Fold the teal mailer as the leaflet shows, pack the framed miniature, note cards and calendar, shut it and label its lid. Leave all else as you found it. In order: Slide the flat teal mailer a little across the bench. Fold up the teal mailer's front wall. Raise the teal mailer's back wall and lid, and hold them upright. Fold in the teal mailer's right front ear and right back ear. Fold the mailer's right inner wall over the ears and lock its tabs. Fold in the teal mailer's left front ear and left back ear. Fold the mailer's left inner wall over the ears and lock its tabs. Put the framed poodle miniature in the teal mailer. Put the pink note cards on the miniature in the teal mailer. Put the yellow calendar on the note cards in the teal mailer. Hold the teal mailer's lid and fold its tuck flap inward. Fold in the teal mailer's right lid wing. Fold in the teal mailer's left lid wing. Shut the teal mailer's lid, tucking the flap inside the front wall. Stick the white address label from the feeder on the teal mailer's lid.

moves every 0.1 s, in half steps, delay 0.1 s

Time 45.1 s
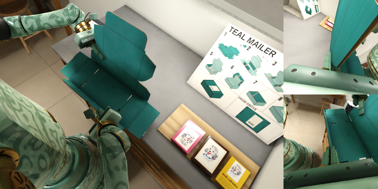C561 R466652314461562568561463570003e495621205 L468642370560542432436475427003e367617382

R516512521461510540500 L508532503511508487500
R518514518461512540500 L508532503511508487500
R520518518462512542500 L508532503513508487500
R520520518461512540510 L508534503513508487500
R522520518463510537509 L507534505513508489500
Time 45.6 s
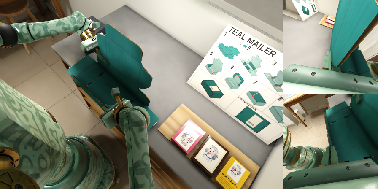C561 R471656320438565544570519569005e507621224 L471653370560543433429491430003e372622377

R524520522471510531526 L504530500511508491500
R528522526494506505500e496508526 L502520498
R531518527518504478500e484514501
R528514526531502463500
R526510522535502461500
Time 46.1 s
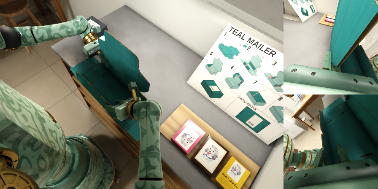C561 R476660325434563541570531564040e507622230 L472656371561543433427499432003e374622376

R517508515522502474500
hold
R506504503502500496500
R504502502502500498500
R504502502
